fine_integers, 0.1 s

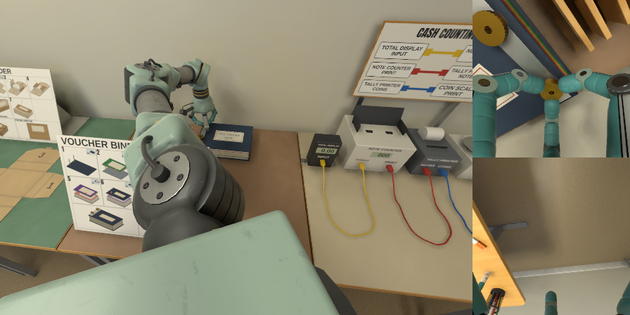R 245 -707 199, 0 0 -100, 90 44 0, 142, tips 0 -101 134, 88 51 134, -88 50 134. L 148 795 66, 0 0 -100, -83 56 1, 18, tips 0 17 132, 14 -9 132, -16 -8 132. Base. Head 72 47. Camera 47 76 642, 21 64 -74, 95 -32 0
24504,-70692,19948,-16584,-26673,56,14210,0,-10079,13353,8778,5061,13417,-8756,5012,13428,14766,79468,6550,14766,-27709,-88,1836,0,1750,13156,1371,-892,13195,-1572,-810,13152,0,0,0,12480,8255

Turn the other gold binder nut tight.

24504,-70679,19946,-16581,-26670,34,14210,0,-10079,13349,8706,4976,13400,-8757,5023,13419,14748,79492,6622,14327,-27930,-45,381,0,317,12200,-527,410,11495,530,290,11450,4,-1,-3,12453,8255
